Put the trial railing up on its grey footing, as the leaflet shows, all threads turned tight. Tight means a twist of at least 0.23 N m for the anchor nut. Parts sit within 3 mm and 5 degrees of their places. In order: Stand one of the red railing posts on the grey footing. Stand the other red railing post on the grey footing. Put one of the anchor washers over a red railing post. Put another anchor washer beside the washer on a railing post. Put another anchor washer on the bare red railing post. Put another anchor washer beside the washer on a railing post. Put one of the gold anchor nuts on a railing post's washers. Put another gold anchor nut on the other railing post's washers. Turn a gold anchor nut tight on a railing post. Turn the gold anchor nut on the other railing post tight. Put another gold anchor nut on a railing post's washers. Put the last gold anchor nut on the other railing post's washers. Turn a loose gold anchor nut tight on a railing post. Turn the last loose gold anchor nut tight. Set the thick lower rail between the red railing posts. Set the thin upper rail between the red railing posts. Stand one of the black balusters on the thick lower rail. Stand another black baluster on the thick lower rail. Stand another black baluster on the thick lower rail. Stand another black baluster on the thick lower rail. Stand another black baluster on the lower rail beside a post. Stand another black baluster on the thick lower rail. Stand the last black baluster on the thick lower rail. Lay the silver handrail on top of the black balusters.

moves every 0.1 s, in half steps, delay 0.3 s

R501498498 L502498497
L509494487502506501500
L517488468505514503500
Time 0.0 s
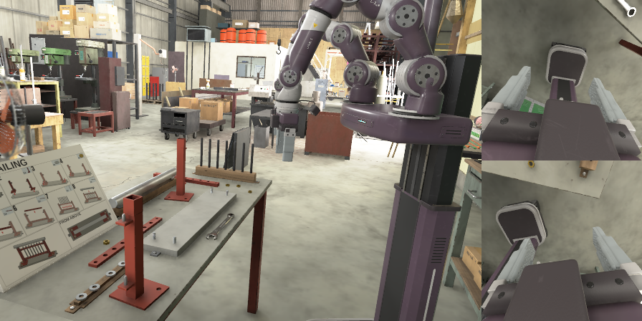C515 R548575647500600499490501600094e570455627 L535566505499600500490500599094e569447500

L527482446506522506500
L537476426507528507500
L542472420507532507500
L541472417506534509500
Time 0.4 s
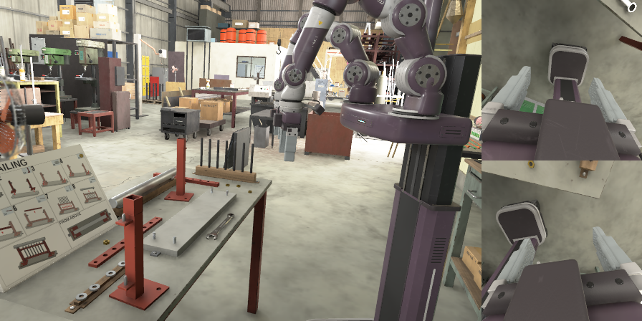C515 R548575648501600499490501600094e569455627 L538564500498600502498498600094e571446498

R503498499 L541472417506534509500
L541472417506534509500
L541474417505534511500
L541474417505534511500
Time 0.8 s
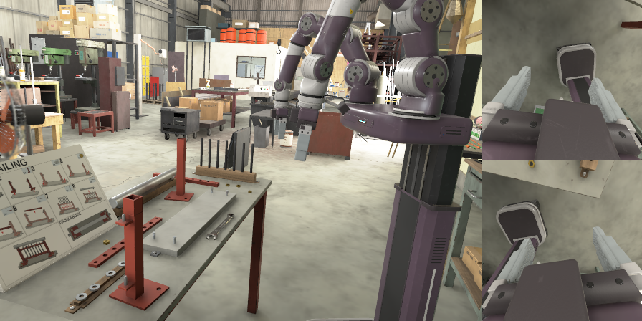C515 R548575647501600499490501600094e570456627 L546558483492599509523493597094e580440485

L541472417504534512500
L541472417504532512500
L542472415501532513500
L541472417501532513500
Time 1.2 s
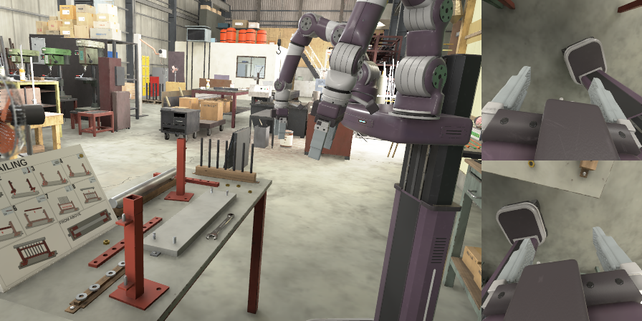C515 R548575647501600499490501600094e569456627 L554552464487598517548491587094e592437475

L538474422501532513500
L534478431502528511500
L527482446502520508500
L518488462499514504500
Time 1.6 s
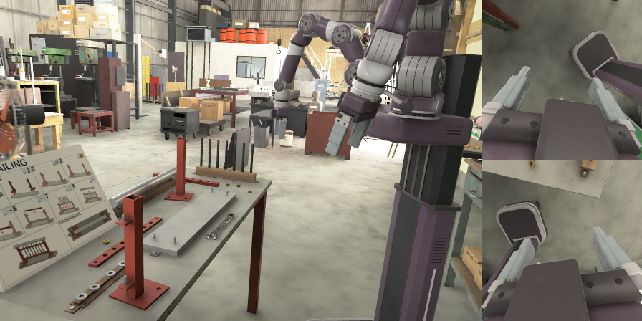C515 R548575647501600499490501600094e569456627 L562546448482596523567495574094e601437467

L512494479499508502500
hold
hold
hold
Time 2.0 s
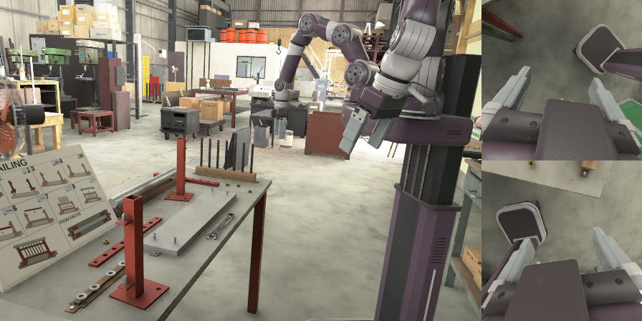C515 R548575647501600499490501600094e570456627 L568542435479594527579500561094e604438461

hold
hold
L503498499
hold
L503498499
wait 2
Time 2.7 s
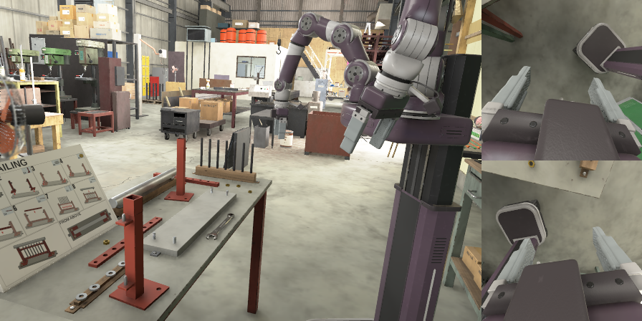C515 R548575647501600499490501600094e569456627 L568542435479594527579500561094e604438460

hold
B506503498
B516508496
B526513493
B535518491
B543521489
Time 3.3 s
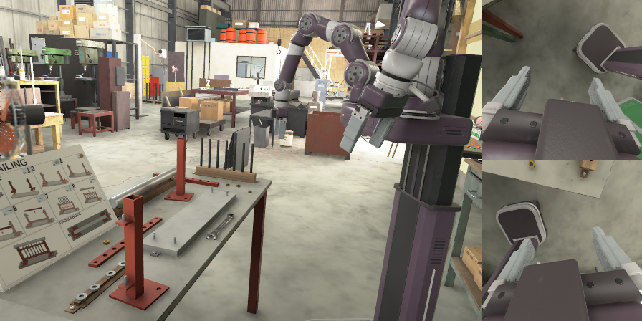C515 R547575647500600499490501600094e569456627 L567542435479594527579500561094e603438460

B549524487
B554527485
B555528485
B557528485
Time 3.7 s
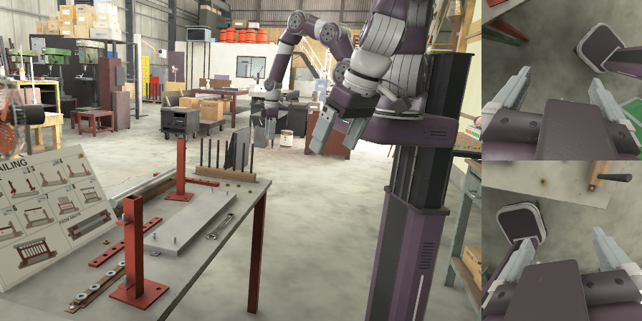C515 R534575639500600499493501600094e557456620 L547542426480594528581500558094e587438452

B556527485
B553526486
B549525487
B543521489
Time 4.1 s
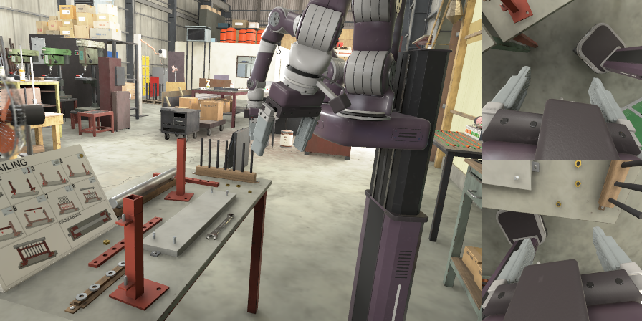C515 R515575629500600499498501600094e537456609 L518542416482594529584500554094e559438440

B534517491
B525513493
B516508496
hold
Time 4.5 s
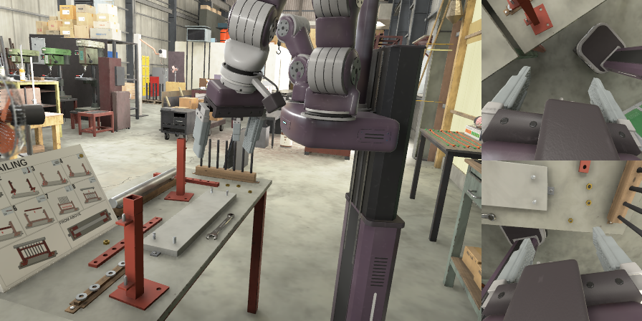C515 R499575622501600500502500600094e519455600 L495543408483594530586499552094e534438430

hold
R501498503500504500468
R482496495497518501500
R457492486497536501500
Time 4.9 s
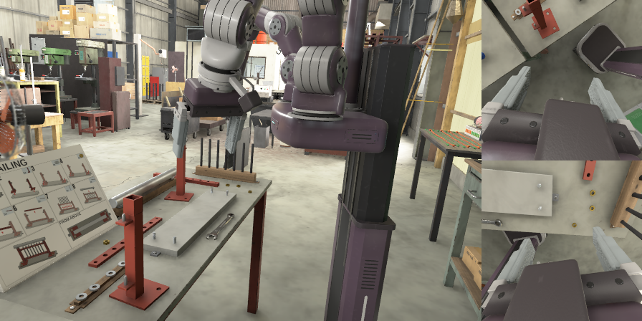C515 R493575619501600500503500600094e513455597 L486542406483594530586499550094e526438427

R434488480496556499500
R422484477494570498500
R418482474494576498500
R418482474493578500500
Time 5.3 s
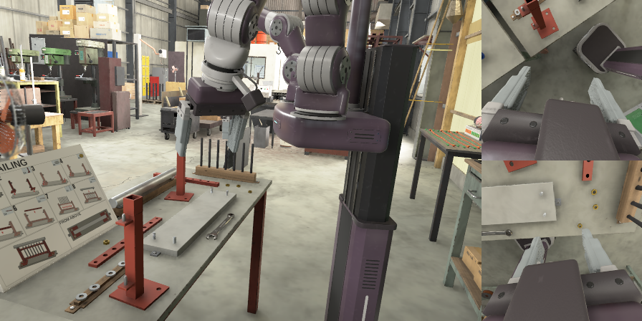C515 R488574618500600498523502597062e511456596 L487542407483594530586500550094e526438427

R418482474491576499500
R416482475492576497500
R416484475493578496500
R418488474493576496500
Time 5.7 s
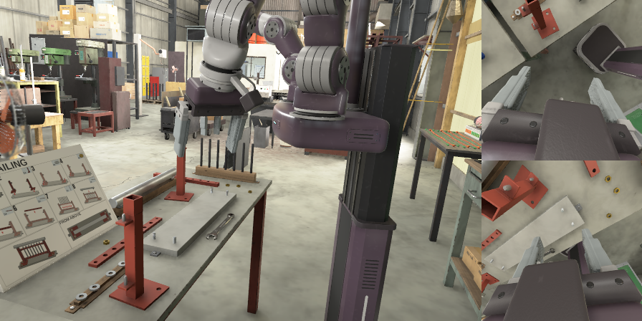C515 R469570612500600493573505568062e503457591 L487542406483594530586500550094e526438427

R426496477493568496500
R438506481493558496500
R460514488496540499500
R477520494497524501500
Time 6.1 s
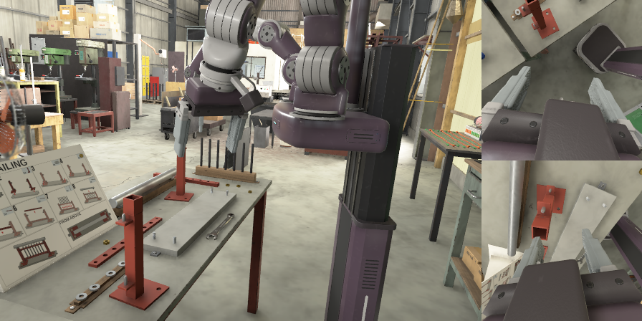C515 R451567607500599489599502517062e494462588 L487542406483594530586500550094e526438427

R492514497
hold
hold
hold
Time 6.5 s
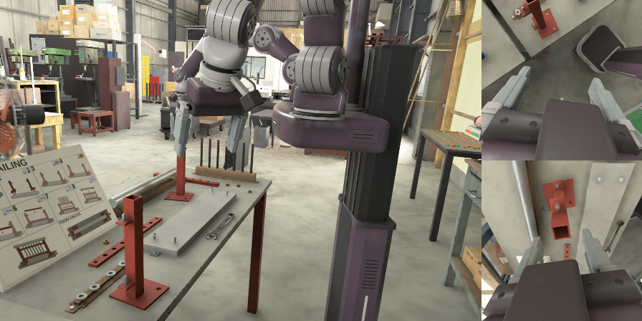C515 R442571605499599486599499490062e489469587 L487542406483594530586500550094e526438427

hold
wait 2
R503496499
hold
hold
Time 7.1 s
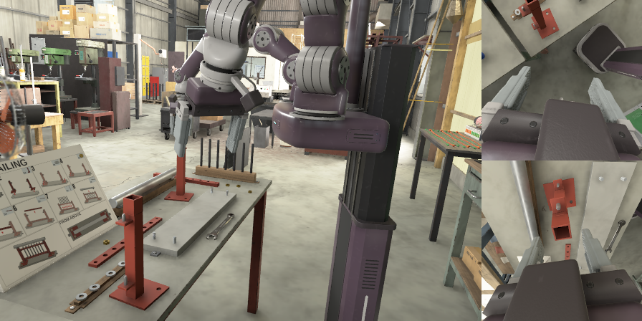C515 R442571604498599486599500490062e489470587 L487542406483594530586500550094e526438427

hold
R503520499500502500500
R503542499
R503550499
R503550499
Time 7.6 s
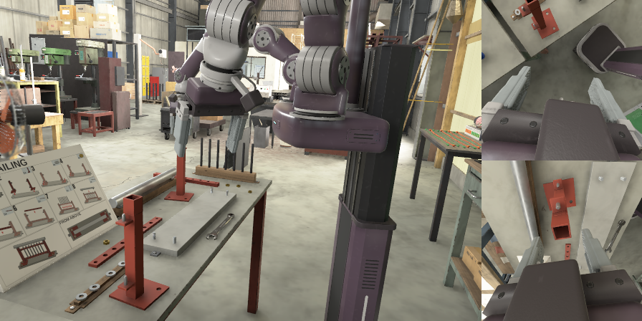C515 R442571604498599486599500490062e489469587 L487542406483594530586500550094e526438427

R503542499
R503532499
R503518499
hold
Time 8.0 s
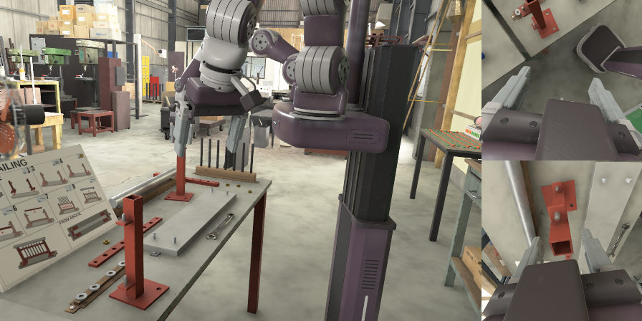C515 R442582604499599486599500489062e486477588 L487542406483594530586500550094e526438427

hold
R502498501500500500460
R502498501500500500460
R501498498500500500460
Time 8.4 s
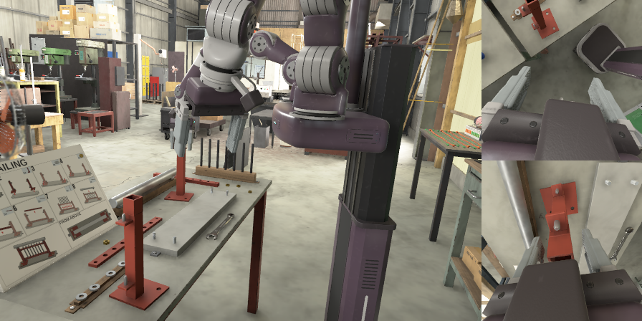C515 R443586604499599486599500489062e486480589 L487542406483594530586500550094e526438427

R503498499500500500490
R503498499500500500490
R503498499500500500490
hold
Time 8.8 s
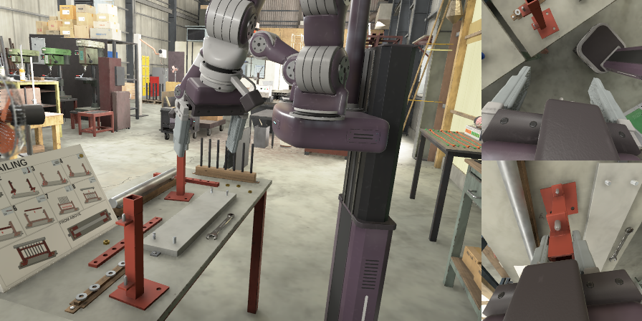C515 R442586604499599486599500489034e485481589 L487542406483594530586500550094e526438427

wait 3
R502468497500496500500
R504438491501486503500
R506418480504462508500
R514414464507438507500
R518436455507428504500
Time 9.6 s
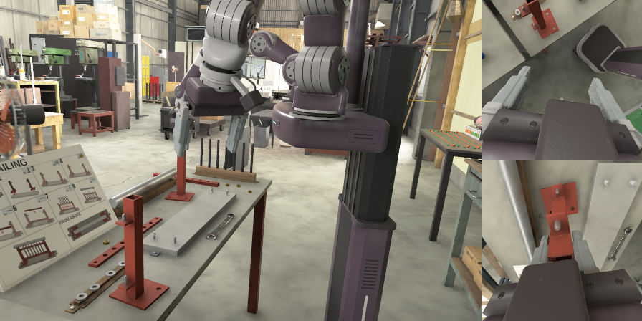C515 R443585604500599486600499490034e486479588 L487542407483594530586500550094e526438427

R514464454506426506500
R514482457507426504500
R515486460508424503500
R521490461505424503500
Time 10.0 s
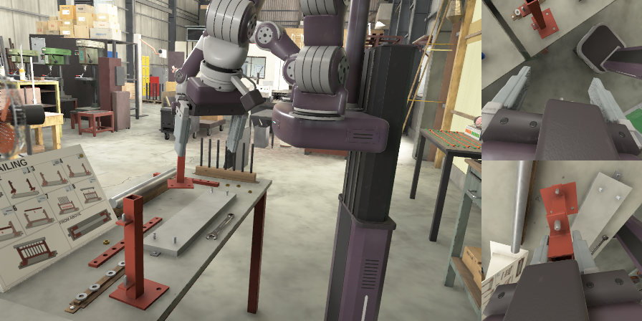C515 R445570597499600490595504531034e490465581 L487542406483594530586500550094e526438427

R525490466504426501500
R531490472507426500500
R530492477507426500500
R533492483506428499500
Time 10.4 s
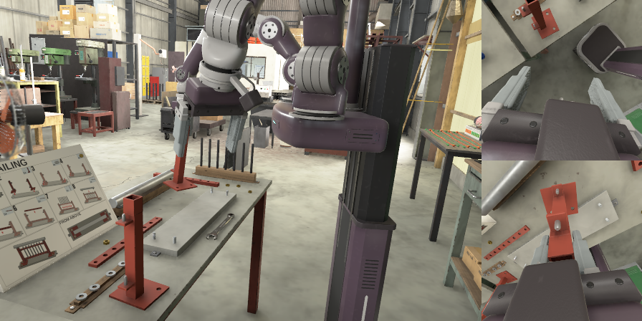C515 R448569589500600495567504574034e491459575 L487542406483594530586499550094e526438427

R537492488505426496500
R539492492505426496500
R543492497507426497500
R545492501505426496500
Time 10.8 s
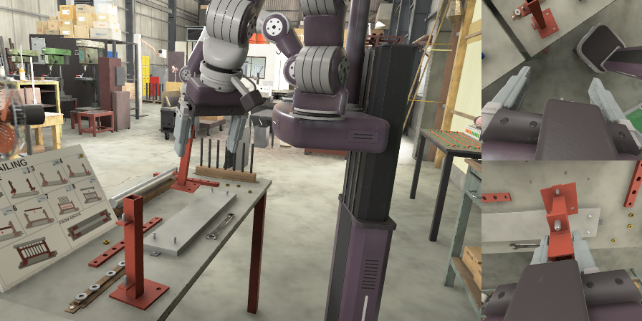C515 R455569583501600501508499600034e493456570 L487542406483594530586500550094e526438427

R549492506504426493500
R551496510506426492500
R548496508503428492500
R543498507503434492500
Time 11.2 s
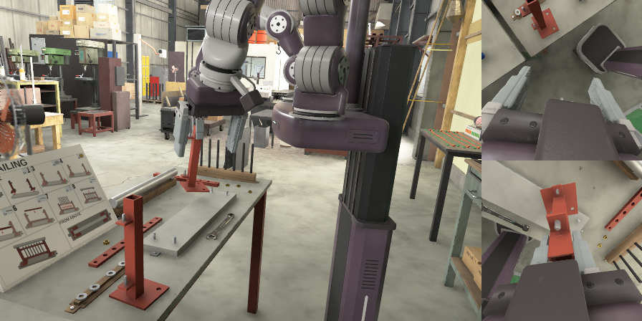C515 R464569582502600505452496588034e497452568 L487542406483594530586500550094e526438427

R537502506503444492500
R528506504502460494500
R518508502501476498500
R510502499500488500500
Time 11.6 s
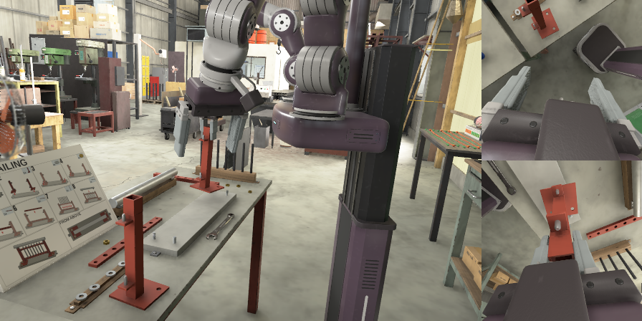C515 R474569584503599511413497549034e500450569 L487542406483594530586500550094e526438427

hold
hold
hold
R508496513
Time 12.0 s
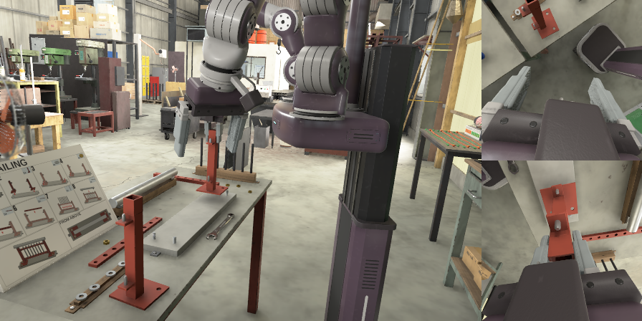C515 R478572585503599513404499530034e500451569 L487542406483594530586500550094e526438427

R516500530
R517500536501500498500
R518500534498500499500
R513504523
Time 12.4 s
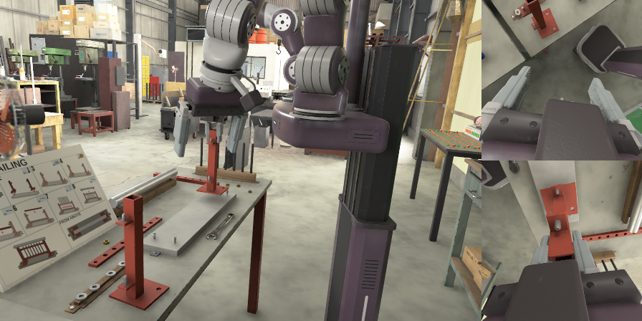C515 R479572586503599513404499529034e500451570 L487542406483594530586500550094e526438427

R508506510
hold
R504494498
hold
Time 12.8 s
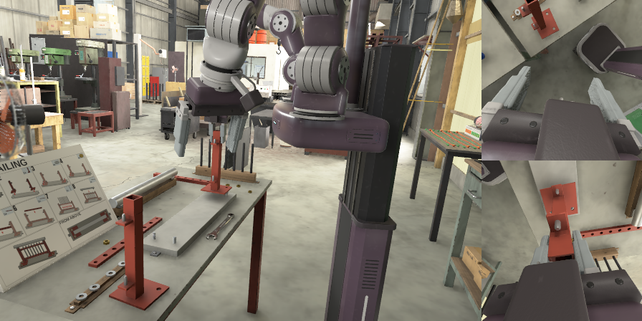C515 R481574593503599512404500529034e501453576 L487542407483594530586500550094e526438427

hold
R501494498
R502498501
R503502499
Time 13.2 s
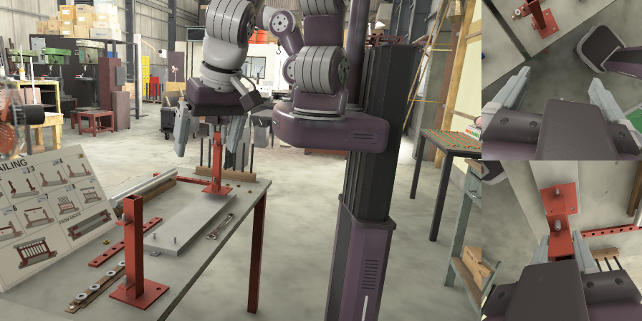C515 R482575594504599513404500529034e501453576 L487542406483594530586500550094e526438427

R504504498
R504504498
R501504498
R501504498
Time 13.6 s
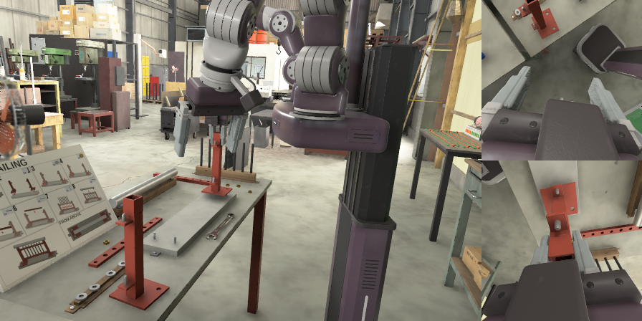C515 R482576594504599513404500529034e501454576 L487542406483594530586500550094e526438427

R504504498
R504504498
R503504499
R503504499
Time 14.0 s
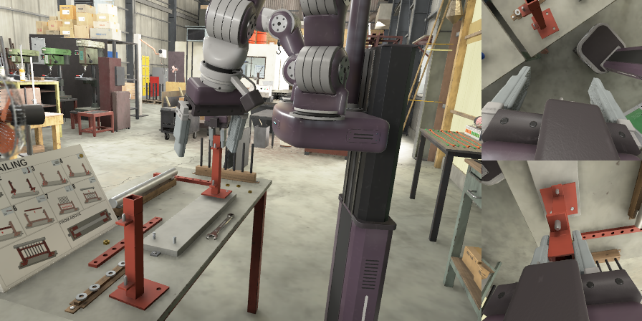C515 R482579594504599512404500529034e499457577 L487542406483594530586500550094e526438427

R504502498
R502502497
R503504499
R503494499500500500500
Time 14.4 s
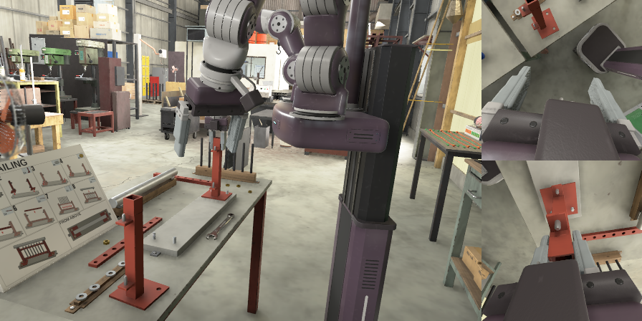C515 R482581594504599513404500529034e499459577 L487542406483594530586500550094e526438427

hold
hold
hold
hold
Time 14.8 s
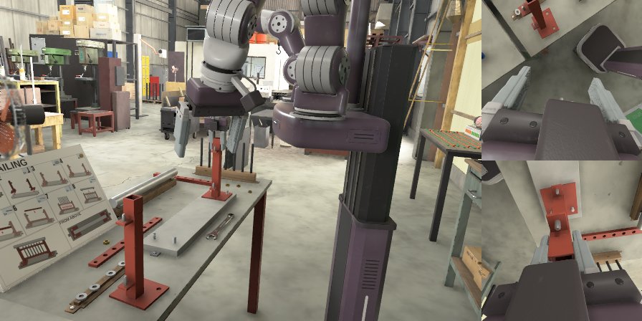C515 R482582594504599513404500529034e498459577 L487542406483594530586500550094e526438427

hold
R502498501500500500516
hold
R503500499
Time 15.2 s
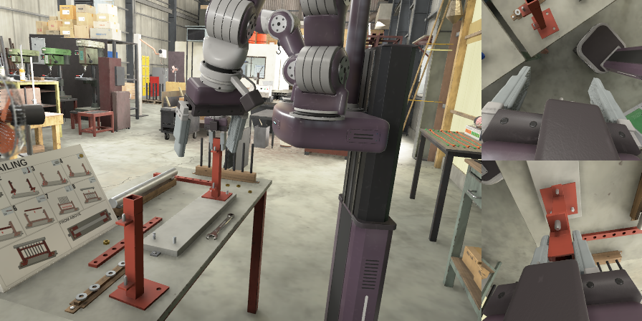C515 R482582594504599513404500529034e499459577 L487542406483594530586500550094e526438427

hold
hold
R503498499
hold
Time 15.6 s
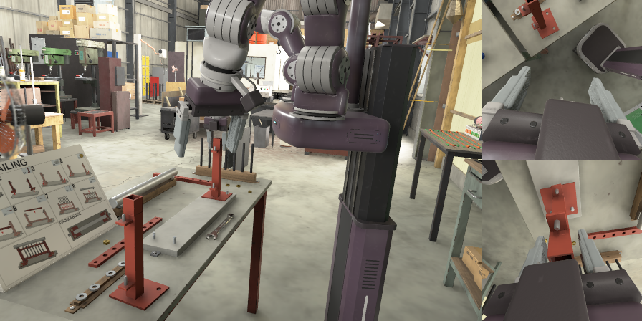C515 R482581594504599513404500529050e498459577 L487542406483594530586500550094e526438427

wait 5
R503498502
hold
hold
hold
R502470501499500502500 L490504508502484494468
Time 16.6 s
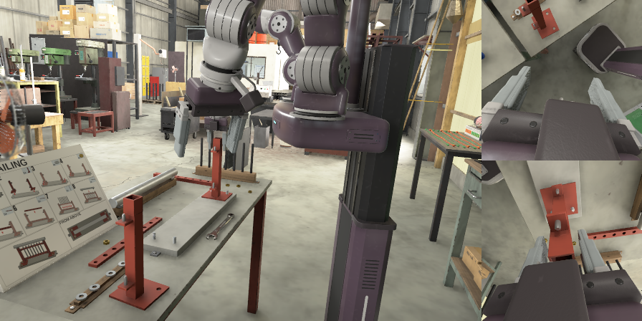C515 R482581594504599513404500529050e498459577 L487542406483594530586500550094e526438427

R502436501 L478512514503464485500
R506406506496502502500 L467520521503448478500
R511388512491506503500 L457524524503434473500
R525392527476516511500 L453524527503428473500
R538408540462526518500 L455524528502428475500
